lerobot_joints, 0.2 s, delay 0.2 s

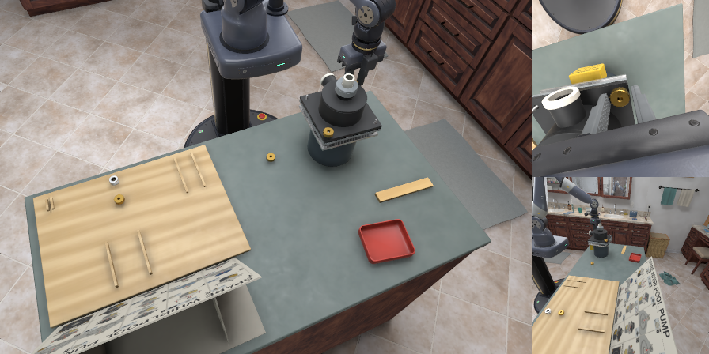R joints -28 29 92 0 59 -159, 436 197 1038, 0 0 -100, -11 99 0, 34. Torso joints 570. Base. Camera 1113 -317 1782, -51 21 -83, 33 94 3
{"j1.pos": -27.5, "j2.pos": 28.9, "j3.pos": 91.8, "j4.pos": 0.0, "j5.pos": 59.2, "j6.pos": -158.7, "grip.pos": 31, "t1.pos": 570.0, "forward.pos": 0.0, "left.pos": 0.0, "turn_left.pos": 0.0}

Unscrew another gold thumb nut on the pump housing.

{"j1.pos": -27.6, "j2.pos": 29.2, "j3.pos": 92.1, "j4.pos": -0.1, "j5.pos": 58.7, "j6.pos": -103.8, "grip.pos": 31, "t1.pos": 569.9, "forward.pos": 0.0, "left.pos": -0.1, "turn_left.pos": 0.0}
